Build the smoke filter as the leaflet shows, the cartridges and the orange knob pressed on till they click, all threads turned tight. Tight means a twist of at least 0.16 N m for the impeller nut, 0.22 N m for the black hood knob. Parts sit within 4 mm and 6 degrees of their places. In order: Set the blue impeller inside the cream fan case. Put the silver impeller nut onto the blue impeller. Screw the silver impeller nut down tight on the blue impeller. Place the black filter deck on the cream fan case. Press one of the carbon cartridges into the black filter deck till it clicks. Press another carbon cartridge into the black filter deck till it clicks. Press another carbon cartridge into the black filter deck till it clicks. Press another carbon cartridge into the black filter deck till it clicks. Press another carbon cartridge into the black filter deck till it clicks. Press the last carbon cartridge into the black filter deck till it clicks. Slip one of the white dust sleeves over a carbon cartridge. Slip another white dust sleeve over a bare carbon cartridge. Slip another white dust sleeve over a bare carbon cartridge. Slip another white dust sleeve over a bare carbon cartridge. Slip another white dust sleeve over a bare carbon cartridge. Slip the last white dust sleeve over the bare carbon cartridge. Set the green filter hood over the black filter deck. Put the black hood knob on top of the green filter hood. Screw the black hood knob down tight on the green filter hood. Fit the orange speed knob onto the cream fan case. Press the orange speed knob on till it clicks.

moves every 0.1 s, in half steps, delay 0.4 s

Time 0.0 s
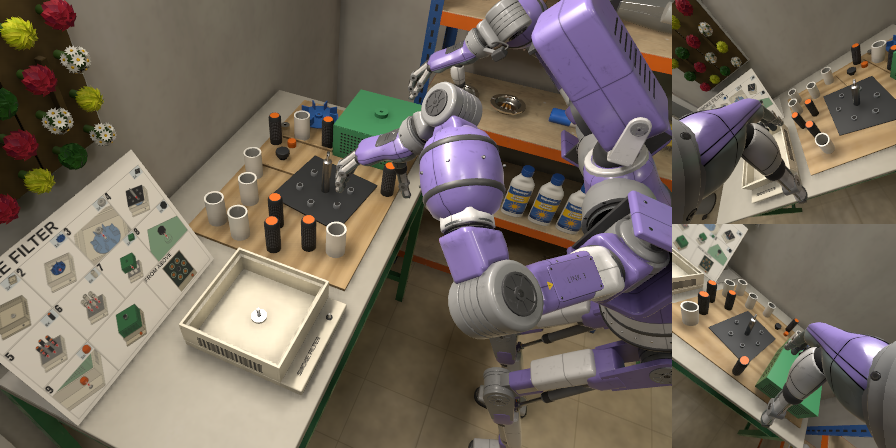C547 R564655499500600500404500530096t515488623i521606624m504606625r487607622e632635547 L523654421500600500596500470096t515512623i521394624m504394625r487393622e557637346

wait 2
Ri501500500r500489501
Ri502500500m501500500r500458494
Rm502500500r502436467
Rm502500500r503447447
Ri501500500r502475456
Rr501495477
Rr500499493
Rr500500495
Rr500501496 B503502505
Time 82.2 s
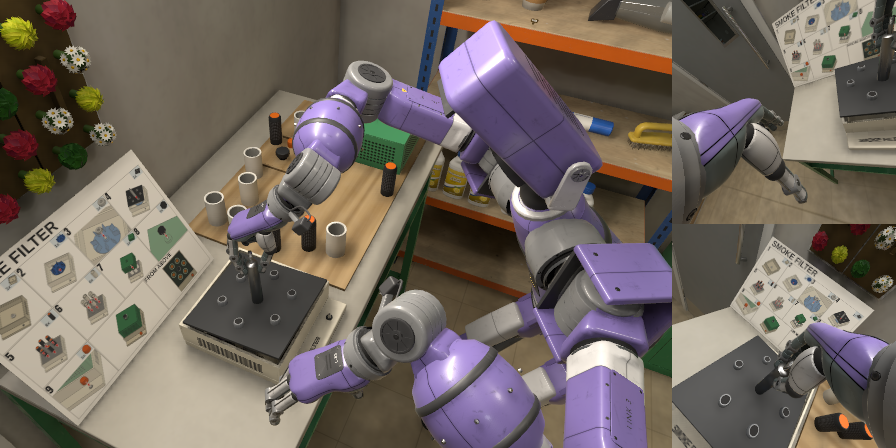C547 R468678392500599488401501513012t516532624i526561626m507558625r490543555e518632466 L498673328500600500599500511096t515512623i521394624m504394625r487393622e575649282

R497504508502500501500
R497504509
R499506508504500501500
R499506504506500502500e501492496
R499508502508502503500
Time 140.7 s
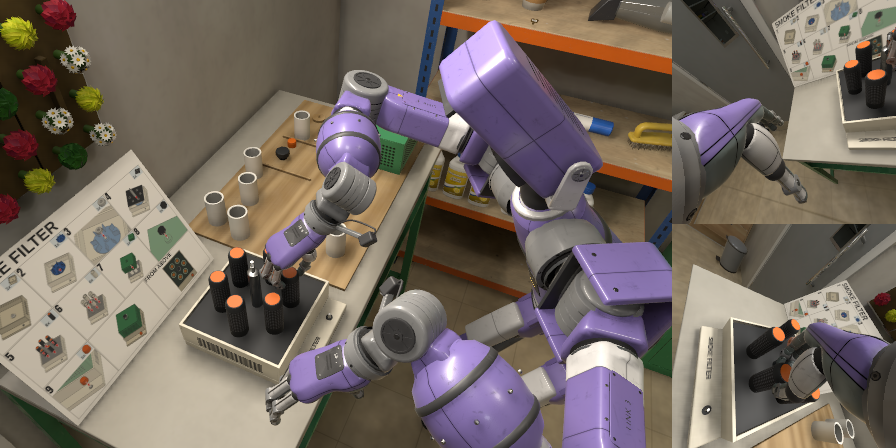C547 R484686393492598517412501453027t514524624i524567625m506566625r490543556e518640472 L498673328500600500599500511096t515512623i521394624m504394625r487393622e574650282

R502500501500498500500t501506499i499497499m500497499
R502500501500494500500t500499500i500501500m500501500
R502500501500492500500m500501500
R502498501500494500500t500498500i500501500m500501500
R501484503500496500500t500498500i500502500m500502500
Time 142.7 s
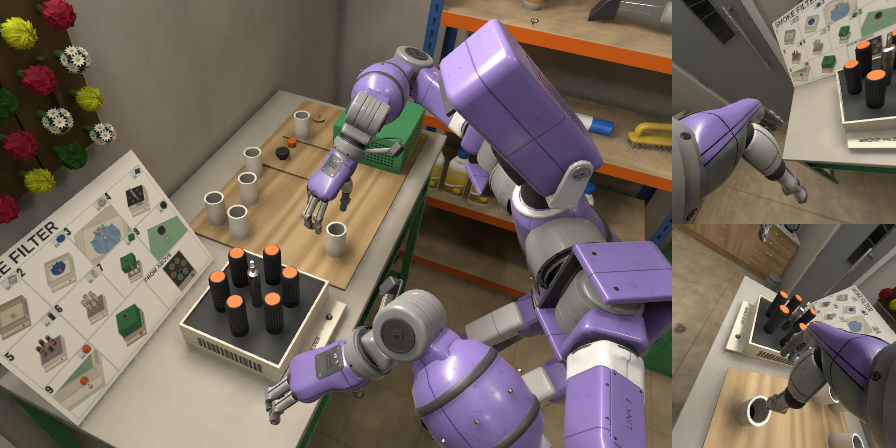C547 R504684432498600501431500427067t514506624i523588625m506588625r490540566e548647515 L498673328500600500599500511096t515512623i521394624m504394625r487393622e574650282

R501514503
R500506500
hold
hold
R498512499t501504500i500497500m500497500
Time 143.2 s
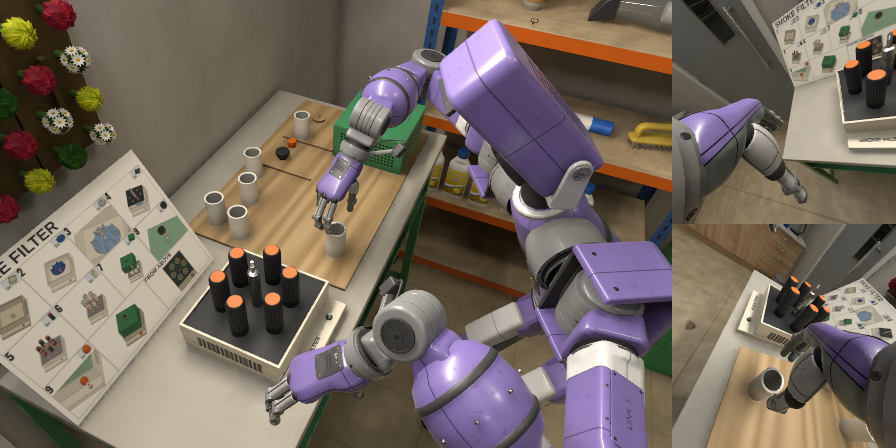C547 R508694440500600500433500425067t514506624i523588625m506588625r490540566e561652522 L498673328500600500599500511096t515512623i521394624m504394625r487393622e574650282

R496524499t501506500i500495500m500495500
R498532499t500506500i500495500
R500530500t500506500i500495500m500495500
R500526500t500505500i500495500m500495500
R500520500t500504500i500495500m500495500
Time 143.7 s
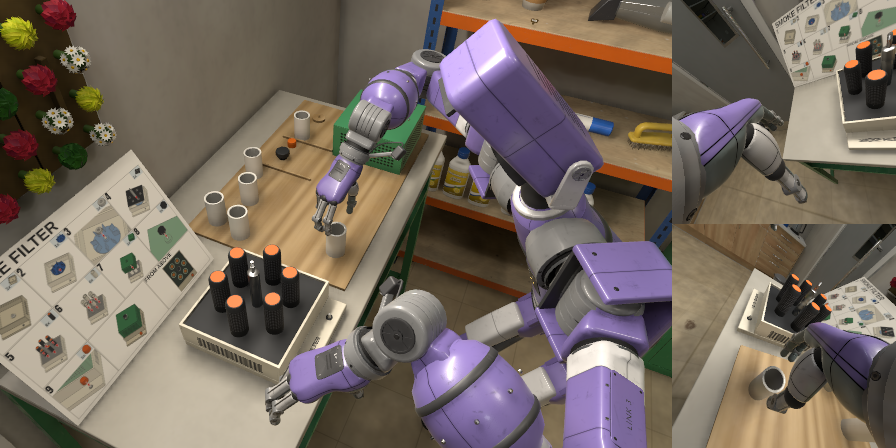C547 R508696440500600500433500425064t515507624i523586625m506586625r490540566e561653522 L498673328500600500599500511096t515512623i521394624m504394625r487393622e574650282

R500514500t500504500i500495500m500495500
Rt500503500i500495500m500495500
R500502500t500504500i500495500m500495500
Rt500504500i500495500m500495500
Rt500499500i500498500m500495500
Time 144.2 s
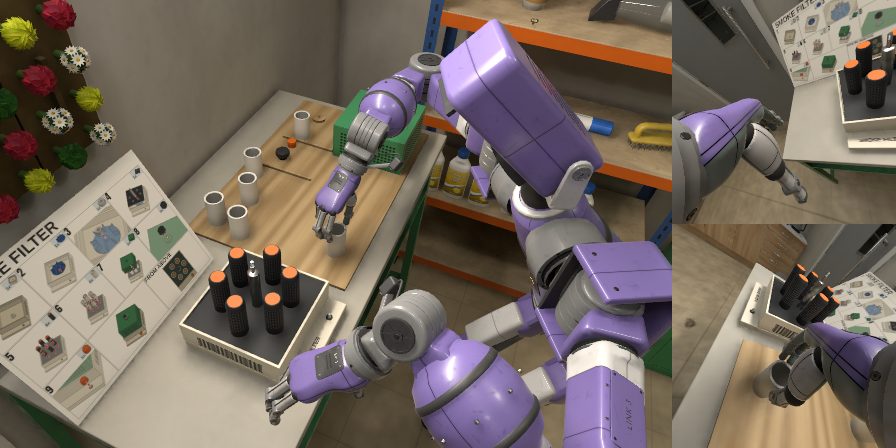C547 R507702440500600500433500425048t515515624i523579625m506579625r490540566e561654522 L498673328500600500599500511096t515512623i521394624m504394625r487393622e574650282

Rt500503500m500498500
Rt501511498i500496499m500496498r500500498
R500498500t501518497i499493499m500494498r500500497
R500486500t501518497i499492499
R500468500t501517497i499491498m500491498r500500497
R497450497i499490498r500500497
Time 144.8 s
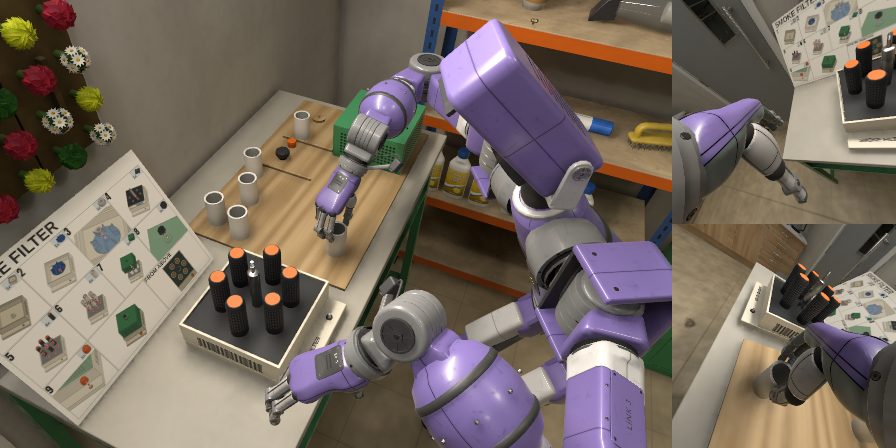C547 R507703439500600500433500425042t515517624i523574625m506573626r490540566e561655522 L498673328500600500599500511096t515512623i521394624m504394625r487393622e574650282

R494434493
R484418486498502499500r500501497
R474408478498504499500e458466476 Le498500499
R460404464500506500500e438458460
R446406450502510501500r500501497e424454446
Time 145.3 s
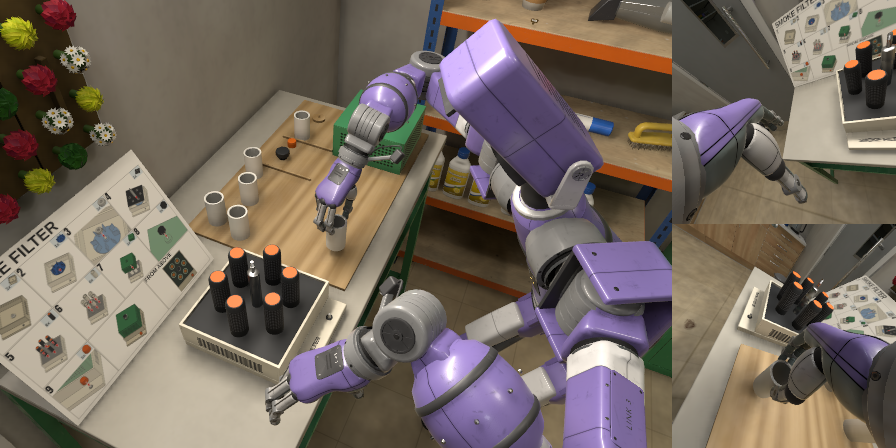C547 R507695439500600500433500425038t515520624i523573625m506573625r490540561e560653522 L498673328500600500599500511096t515512623i521394624m504394625r487393622e574650282

R433420439500510500500e418458433
R425436432500510500500e421456424
R418448427500510500500
R415456424500512500500
R413460423499512502500
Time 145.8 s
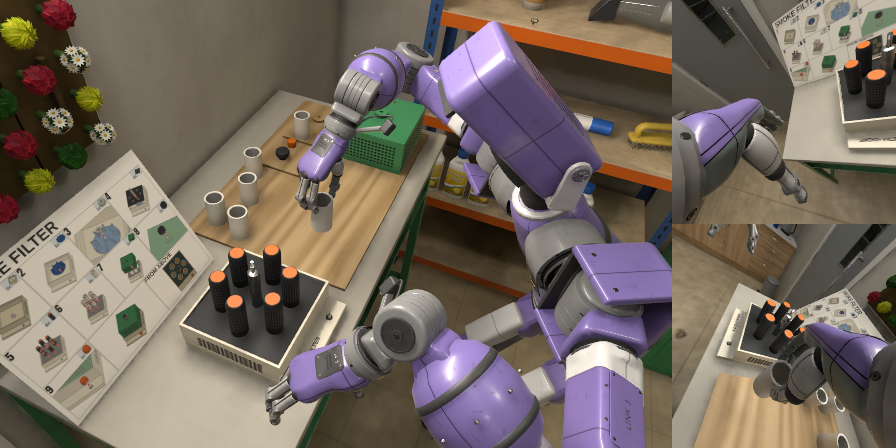C547 R495669429500600500429500430038t515520624i523573625m506573625r490542557e543642511 L498673328500600500599500511096t515512623i521394624m504394625r487393622e574650282

R413460423499510502500
R413462423501510503500
R415468424501510503500e466470391
R419484430499508504500e474478399
R429500439499506504500
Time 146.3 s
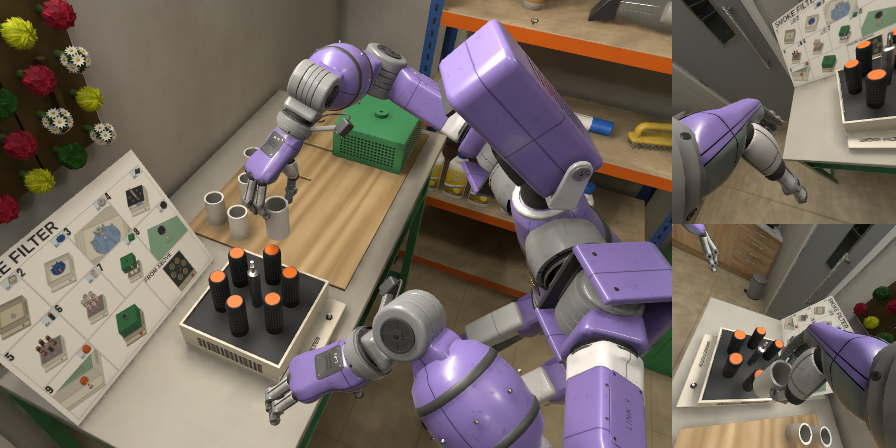C547 R475658411501600500423501436038t515520624i523573625m506573625r490542556e528635492 L498673328500600500599500511096t515512623i521394624m504394625r487393622e574650282

R448520457
R462536469
R478540483
R491530495
R497516501
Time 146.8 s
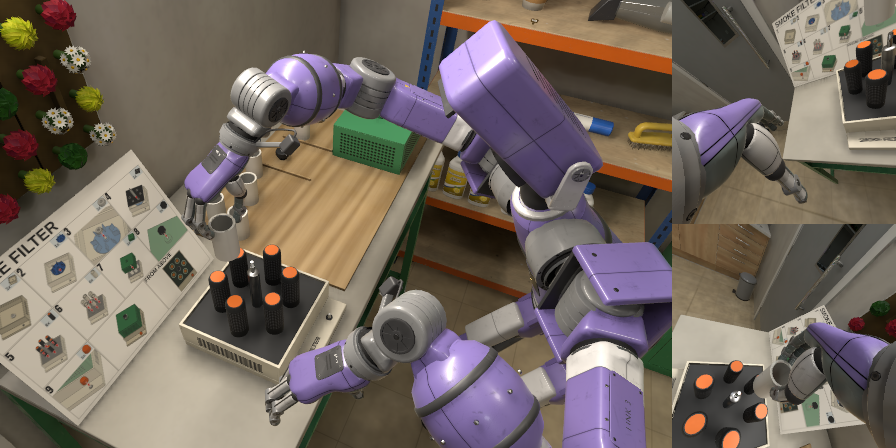C547 R456653393501600500419501442038t515520624i523573625m506573625r490542556e519629465 L498673328500600500599500511096t515512623i521394624m504394625r487393622e574650282

hold
hold
hold
R500512500502502501500
R501524498
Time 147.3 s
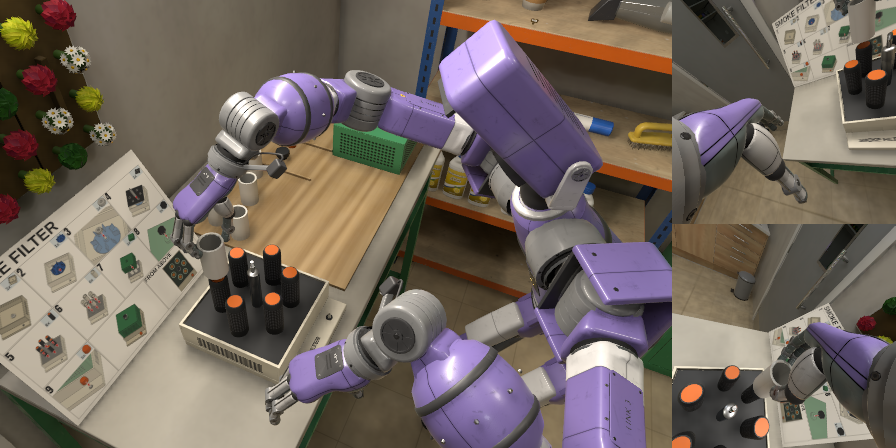C547 R452660390500600500419500442038t515520624i523573625m506573625r490542556e517633459 L498673328500600500599500511096t515512623i521394624m504394625r487393622e574650282

R501526498
R500520500
R499520502
R500522500
R500528500
R500538500
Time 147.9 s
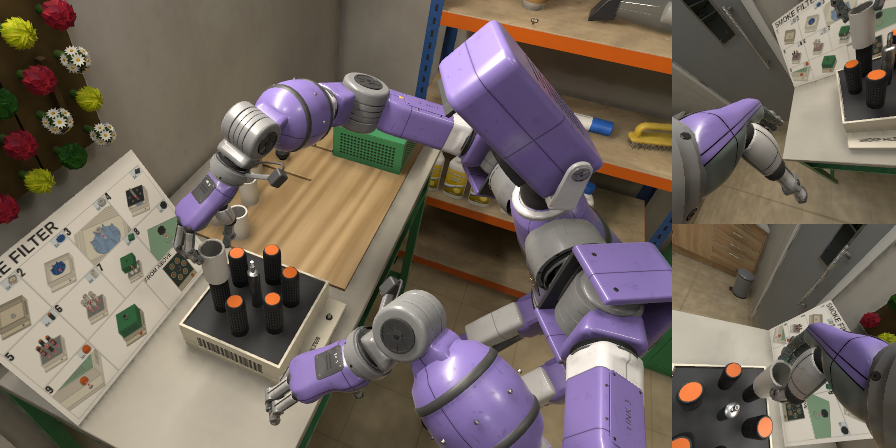C547 R452664390500600501418500443038t515520624i523573625m506573625r490542556e517635460 L498673328500600500599500511096t515512623i521394624m504394625r487393622e574650282

R499548502e497518509
R500556500t500517496r500501500e500518513
R500558500
R500556500
R500544500
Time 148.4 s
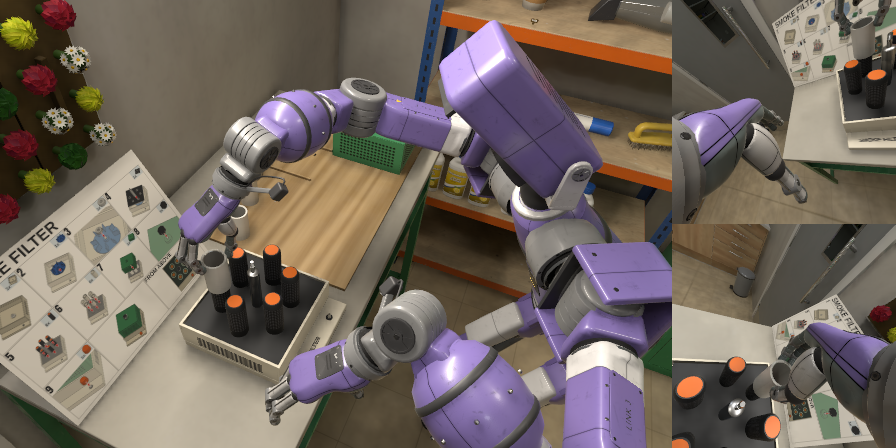C547 R452672390500600501418500443038t515520624i523573625m506573625r490542556e516638462 L498673328500600500599500511096t515512623i521394624m504394625r487393622e574650282

R500534500
R500522500
R500512500
R500506500
hold
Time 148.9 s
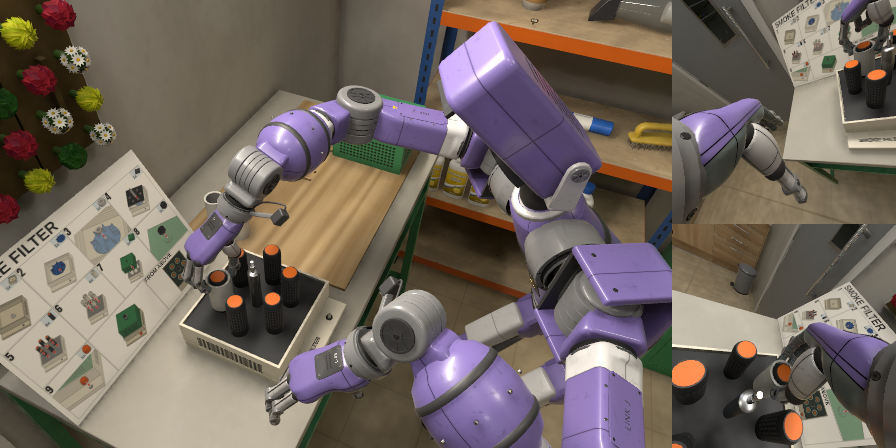C547 R452686390500600500418500443038t515519624i523573625m506573626r490543556e515644464 L498673328500600500599500511096t515512623i521394624m504394625r487393622e574650282

hold
R500502500500496500500t501509499i500495500m500495499
R502502501500494500500t500501500i500499500m500499500
R502502501500494500500t500499500i500501500m500501500
R499498502500494500500t500498500i500502500m500502500
R500482504t500498500i500502500m500502500
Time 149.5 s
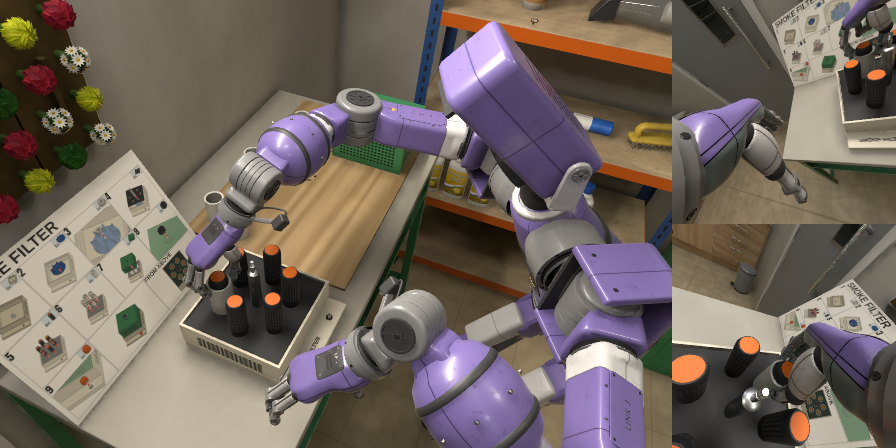C547 R452688390500600500418500442039t515519624i523573625m506573626r490543556e515646464 L498673328500600500599500511096t515512623i521394624m504394625r487393622e574650282

R500462511500498500500t500497500i500503500m500503500
R500444530t500492500i500508500m500509500r500499504
R500440553t500490500i500512499m500512499r500498506
R500452585r500497507e518480560
R501472611i500505500r500499505e526490580
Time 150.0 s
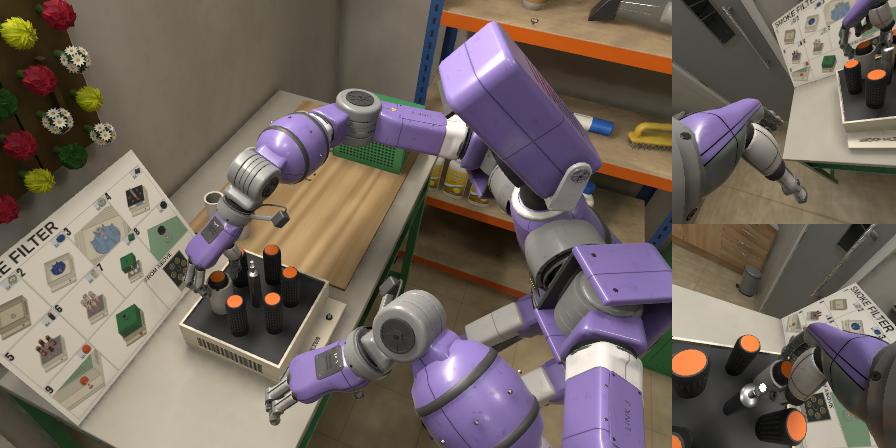C547 R452686391500600500421500439044t515516624i524576626m506575626r490543556e516645465 L498673328500600500599500511096t515512623i521394624m504394625r487393622e574650282

R502490627r500499504e531504588
R501502630501502498500e538512587
R500510632r500500502e540516581
R501512630e543516574
R501512635e545516570
